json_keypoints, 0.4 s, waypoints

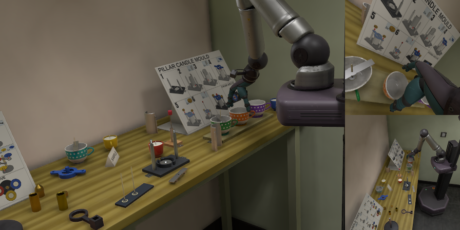R 362 -314 91, 0 0 -100, 78 -63 0, 96, tips 15 -12 123, 24 106 124, 7 107 126, -10 40 66, -21 39 59. Base. Camera -2 1327 590, 36 -89 -29, -93 -35 -10
{"arm": {"points": [362.1, -313.6, 211.3, 316.4, -277.4, 91.4, 406.8, -350.1, 91.2], "thumb": [15.1, -12.2, 122.6], "index": [24.0, 105.8, 124.3], "middle": [6.6, 106.5, 125.6], "ring": [-9.7, 40.2, 65.6], "little": [-21.1, 38.9, 59.4]}, "base": [0.0, 0.0, 0.000]}

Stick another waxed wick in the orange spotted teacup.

{"arm": {"points": [362.4, -313.6, 235.1, 316.6, -277.4, 115.3, 407.0, -350.1, 115.0], "thumb": [15.1, -12.3, 122.5], "index": [24.1, 106.0, 124.5], "middle": [6.7, 106.5, 125.6], "ring": [-9.8, 40.2, 65.6], "little": [-20.9, 39.0, 59.8]}}
